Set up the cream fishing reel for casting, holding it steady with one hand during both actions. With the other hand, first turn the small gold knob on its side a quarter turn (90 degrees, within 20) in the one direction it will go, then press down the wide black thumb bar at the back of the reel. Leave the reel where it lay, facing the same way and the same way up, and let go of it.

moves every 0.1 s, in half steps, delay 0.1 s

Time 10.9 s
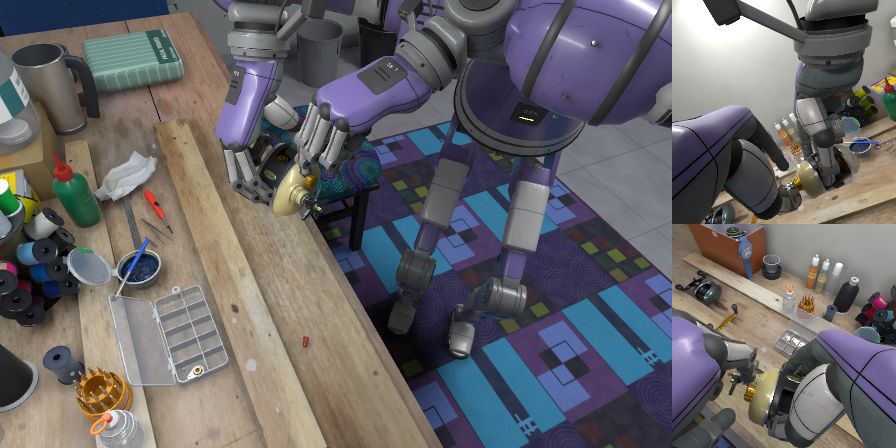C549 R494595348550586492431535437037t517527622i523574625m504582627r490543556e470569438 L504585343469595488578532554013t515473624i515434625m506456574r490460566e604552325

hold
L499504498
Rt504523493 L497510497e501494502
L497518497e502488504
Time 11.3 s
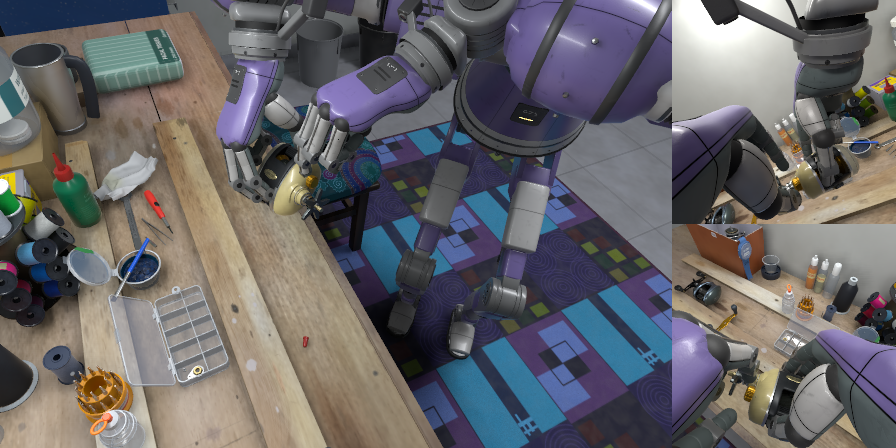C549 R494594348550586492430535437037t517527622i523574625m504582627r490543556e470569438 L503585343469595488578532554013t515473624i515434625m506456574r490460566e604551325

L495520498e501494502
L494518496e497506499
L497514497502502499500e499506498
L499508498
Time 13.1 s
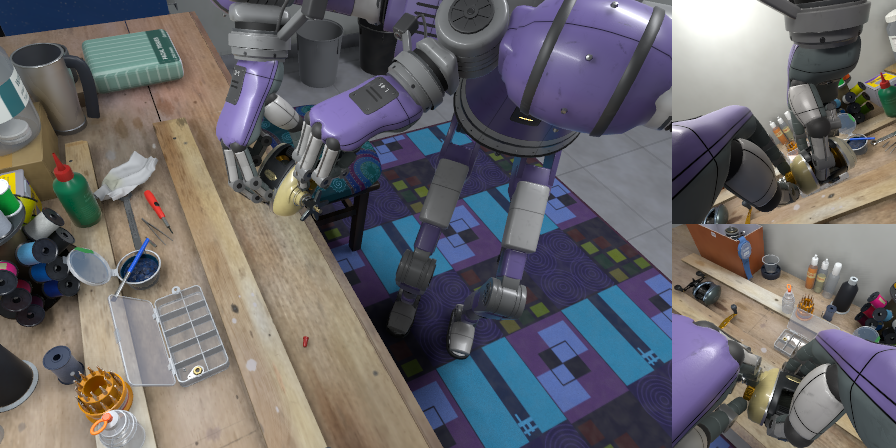C549 R494595348550586492430535437037t518527622i523574625m504582627r490543556e470569438 L502590342469595490579531553004t515467625i516440626m506456574r490460566e604551325

Lt505464481i507534480m500500497r500500497
Lm500500497r500500497
Rt502524493i499487498m501479494 Lt504465482m500500497r500500497
Lm500500497r500500497
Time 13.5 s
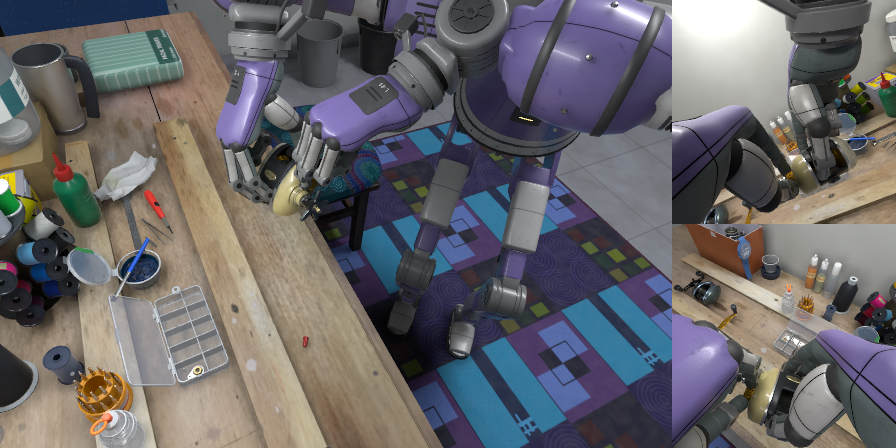C549 R494595348550586492430535437037t518526622i524574625m504582627r490543556e470569438 L502590342470595490579531553000t516464623i516442625m506456571r490460563e604551325

Lm500500497r500499497
L500502500498502501500
L500502500494502505500m500500497r500499497
L501504502490502511500
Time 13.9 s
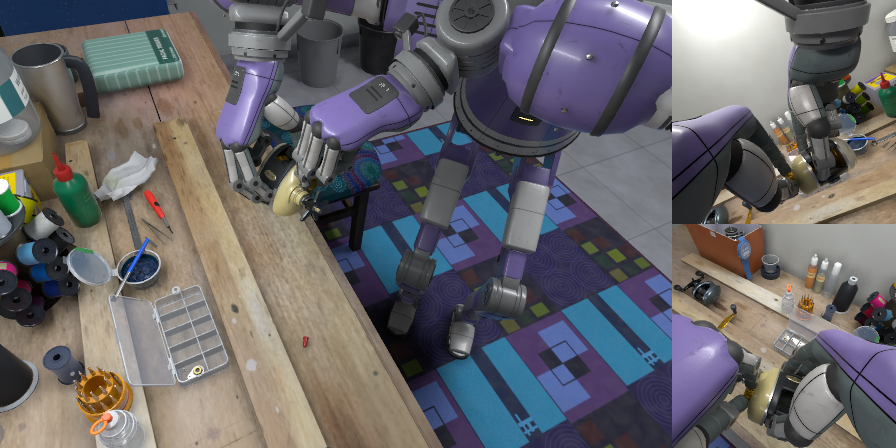C549 R494595348550586492430535437037t518527622i524574625m505582627r490543556e470569438 L502589342469595490579531552000t516464623i516442625m506456567r490459559e605551325

L503504503482504519500m500500497r500499498
L503504503479504525500
Rt502523493i498488498 L505506502478504528500e510522489
L503512503475506527500t503474487i505524487m500499499r500499500
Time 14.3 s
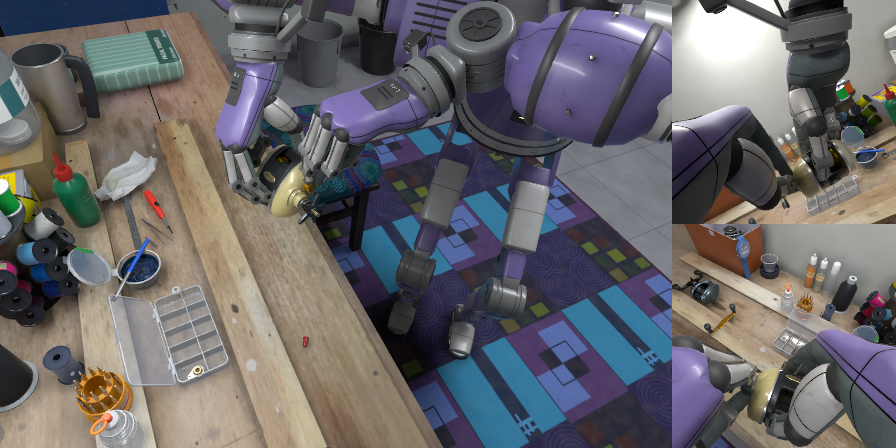C549 R494595348550586492430535438037t519527622i524575625m504582627r490543556e470569437 L502589342457588479575548546000t516458622i517449622m507456564r490458556e607553324

Rt501521493m501479493 L503512501473506528500t502479490i504519490m500499500
L503512501477504526500t502485494i503515494m500500501r500500501
L502510499481504522500t499502502i499496502m500501511r500503510
Rt500522493 L500510500486504517500t500499501i500499501m500501509r500502508e500526496
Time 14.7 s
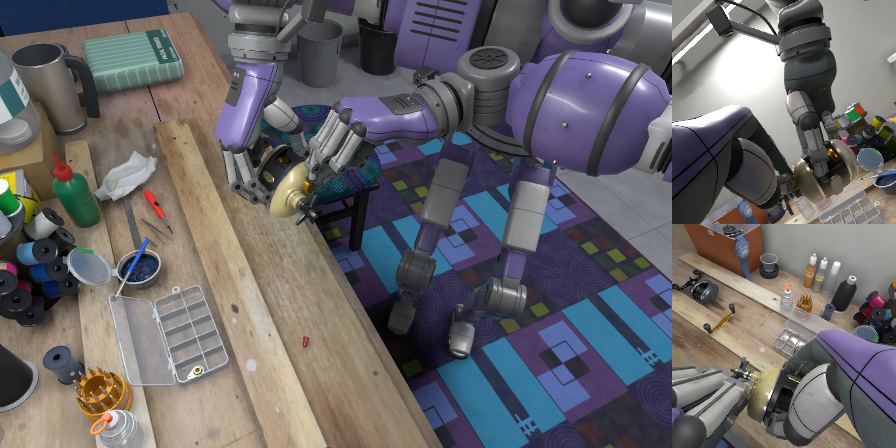C549 R494595348550586492430535438037t519528622i523576625m503582626r490543556e470569437 L503589343440573467565569532000t516457622i517448623m507455563r490457556e608560321

Lt500501501i500498501m500500508r500501507
L497504499497500503500t500498499i500503499m500500502r500500501
Rt499523493i500485498m502477493 Lm500500499
Lr500500499
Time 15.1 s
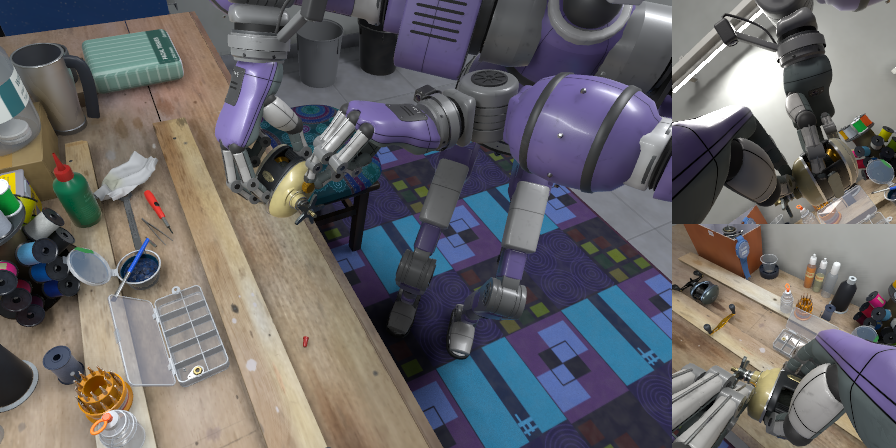C549 R494595348550586492430535438037t519528622i523576625m503583626r490543556e470569437 L503590343434566463560575526000t516458623i517446624m507456573r490459565e608563321

Lt500498500i500502500
Lt500499500i500501500m500500501
Lt500501500i500499500r500500501
L498506496i500498500
Rt498523493i499486498 Lt500502500i500497500
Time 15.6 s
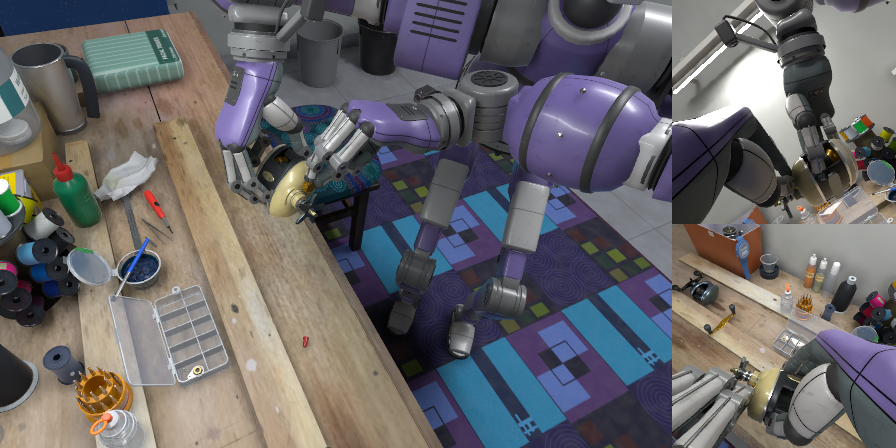C549 R494595348550586492430535438037t519528622i523576625m504583627r490543556e470569437 L503589343434565463560576526000t515459623i516446624m507456573r490460565e608563321

Lt500503500i500497500
Lt500509501i499493500
Lt499515502i498488501m500500501
Lt499516502i498487501r500500501
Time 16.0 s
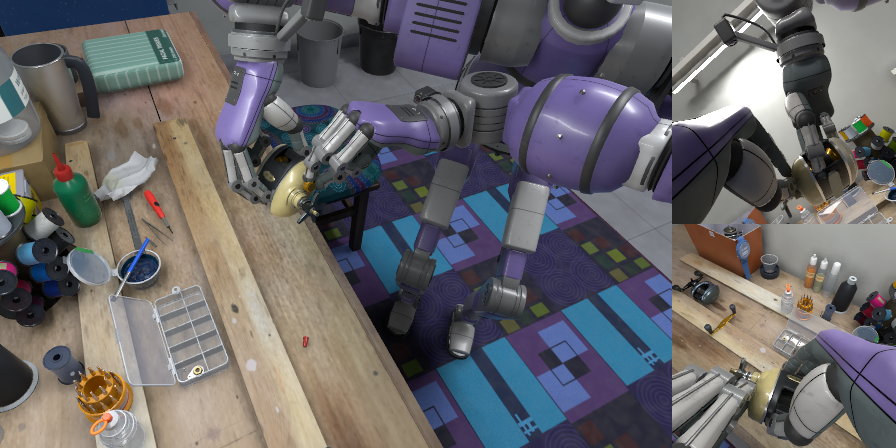C549 R494595348550586492430535438037t518527622i523576625m504583627r490543556e470569437 L503590343434565463560576526000t516463623i516441624m507456573r490460565e608563321

Lt499513501i499493501
L500500500502500499500t500503500i500499500
L499498498506498493500t500498500i500502500
L497496499510498489500
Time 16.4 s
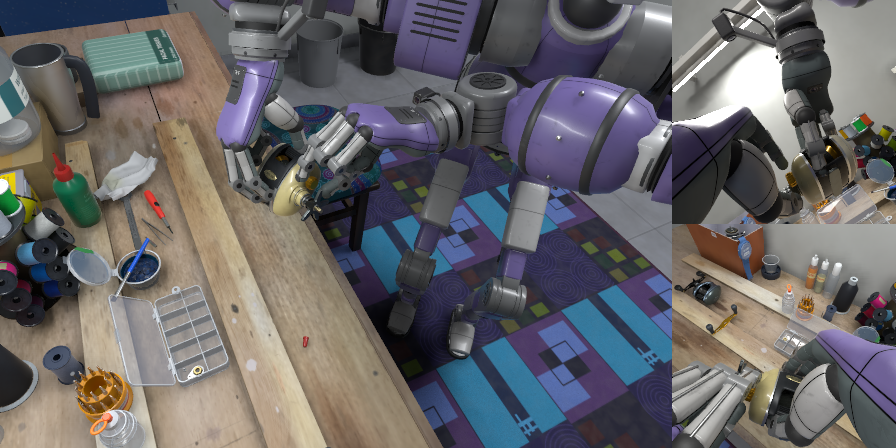C549 R494594348550586492430535437037t517527622i523575625m504583627r490543556e470569437 L503590342435566464561575527018t515476624i515432625m507456574r490460566e608563321

L497496499516496482500
Re501500502 L497496497520496477500e495464509
L497496497523496474500
L497494497523494474500
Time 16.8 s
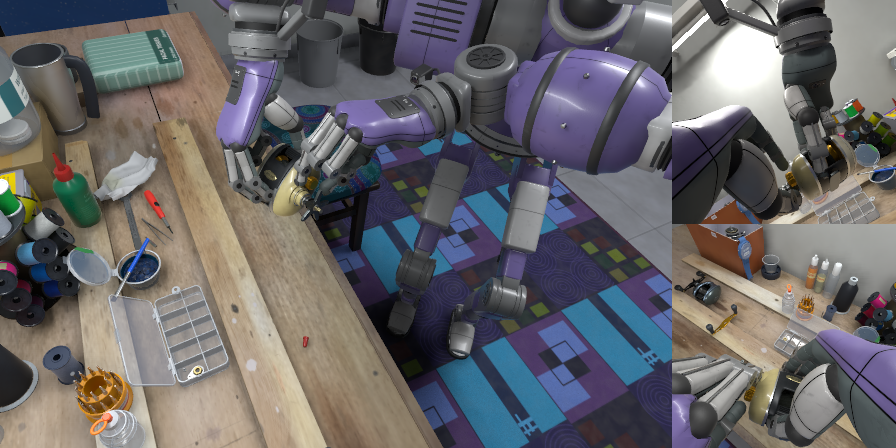C549 R494595348550586492430535437037t517527622i523575625m504583627r490543556e470569438 L502590342446579471569561537014t515474624i515433625m507456574r490460566e608558322

Rt501523493i499486498m502478493 L497494497519496478500
L497498499513498485500
L500498500507498492500
Ri498488498 L500500500
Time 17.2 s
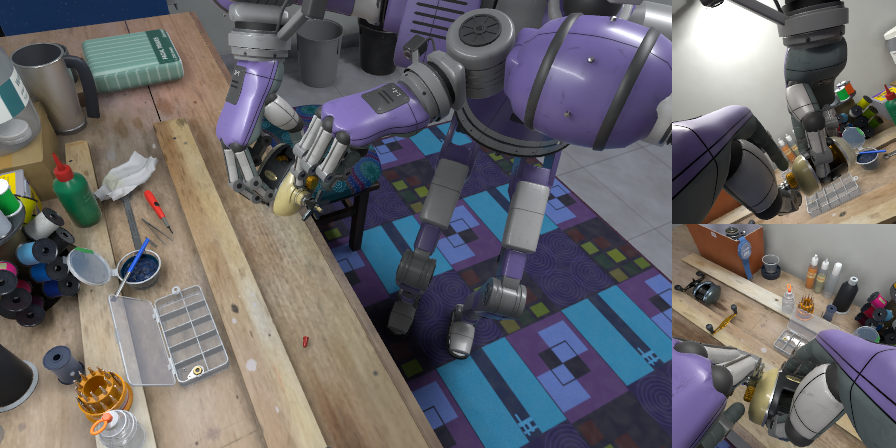C549 R494595348550586492430535437037t517527622i524575625m505583627r490543556e470569438 L502590342458589481576546546014t515474624i515433625m507456574r490460566e606553324

L500500500500500500500
hold
hold
Rt502524493 L500504500499496503500
L500506500500494504500t500498500i500502500
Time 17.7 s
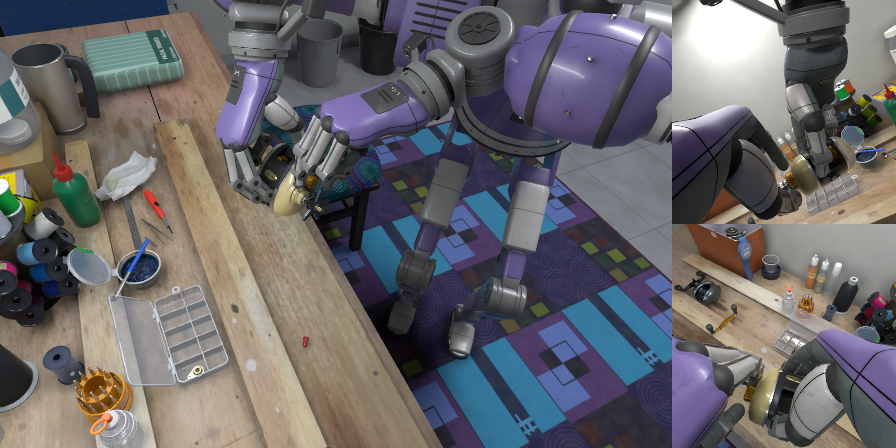C549 R494595348550586492430535437037t517527622i524575625m505583627r490543556e470569438 L502590342459589481576545547014t515474624i515433625m507456574r490460566e606553324

Lt500496500i500504500
L500502500501498502500t500496500i500504500
Lt500496500i501504500
Rt503524492m500477492 Lt500496500i501505500
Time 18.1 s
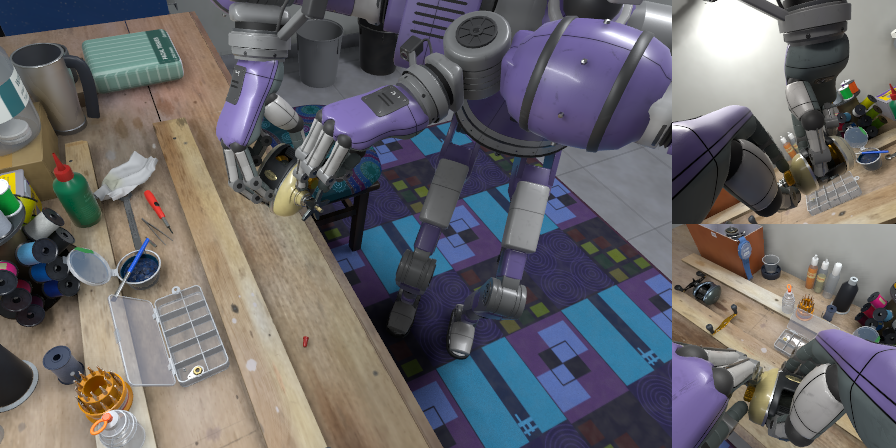C549 R494595348550586492430535437037t517527622i524575625m505583627r490543556e470569438 L502591342457588480573547549009t515470624i515437625m507456574r490460566e606554324

hold
Ri498486498 Lt500496500i500505500
Rt503525492 Lt500496500i499500500
Lt500499500i500502500
Lt501486495i503516494m500500499r500500499
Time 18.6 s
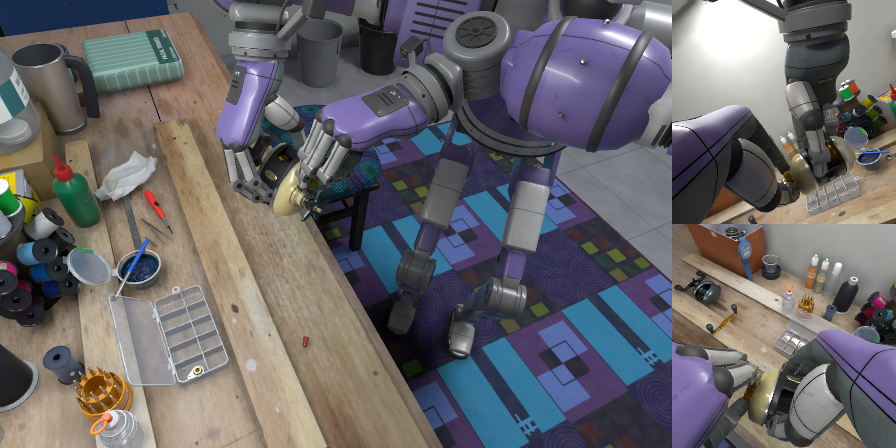C549 R494595348550586492430535437037t517527622i523575625m504582626r490543556e470569438 L502591342457588480573547549004t515466625i515439626m507456574r490460566e605554324

Lt503473488i506530486m500500497r500500497
Lt505464481i508537478
Lt504465482i507536479m500500497r500500497
Lt504468484i507534482m500500497r500500497
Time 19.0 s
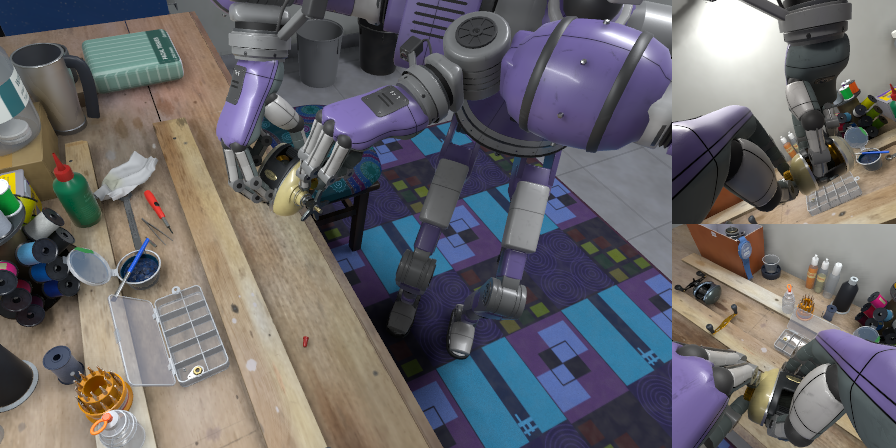C549 R494595348550586492431535437037t517527622i523575625m504582626r490543556e470569438 L502591342457588480573547549000t516464624i516441625m507456572r490460564e605554324

Lt502475489i505527488m500500497
Lt501482493i503520492m500500497r500500497
Rt503524493 Lt501485494i503518493m500500497
L500500500498500501500m500500497r500499497
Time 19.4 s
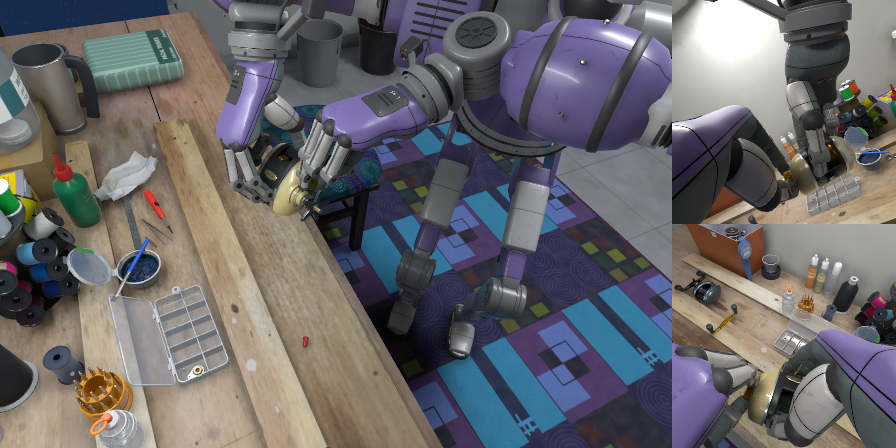C549 R494595348550586492430535437037t517527622i523575625m504582626r490543556e470569438 L502591342457588480573547549001t515464624i516441626m507456568r490459560e605554324

L501500502495500504500m500500497r500499497
L503502501491502509500m500500497e500502500
L503502503484502514500
L503502503481504520500m500499498r500499499
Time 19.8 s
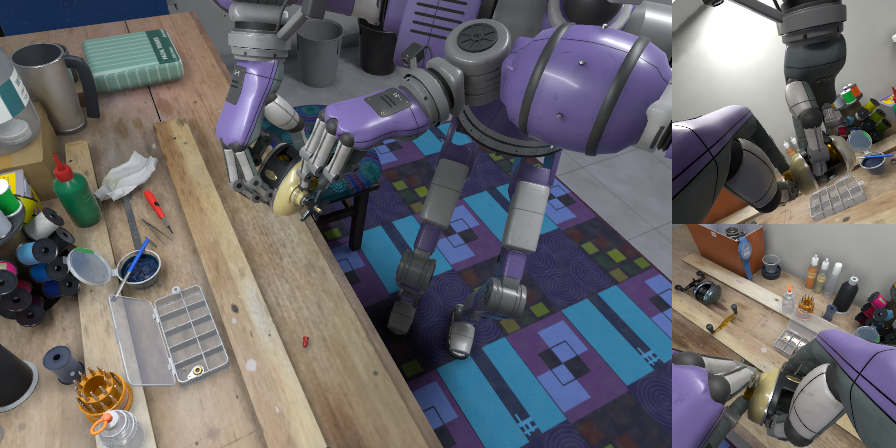C549 R494595348550586492431535437037t518527622i523575625m504582626r490543556e470569438 L502591342453585476571553546001t515465624i516441626m507456564r490458557e606554324

L503504503480504523500
Rt502525492 L503504503478504523500r500498499
L503504503478504523500t501485495i504519492e498524496
L503504503480504523500
